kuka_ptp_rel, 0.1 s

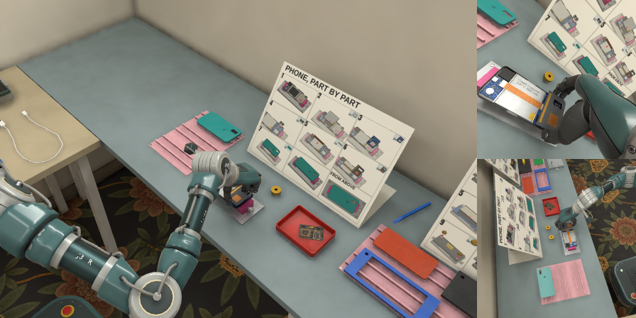R joints 30 64 -25 105 51 -71 31, 557 -350 874, 1 0 -100, 100 -9 1, 66, tips 14 6 124, 24 87 125, 6 88 125, -10 42 58, -22 40 53. Torso joints 630. Base. Camera -52 -857 1798, 54 46 -71, 65 -76 0

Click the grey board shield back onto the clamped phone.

PTP_REL {A1 -0.05, A2 -0.20, A3 -0.43, A4 0.59, A5 -1.74, A6 -0.40, A7 0.97}
GRIP(51.7)
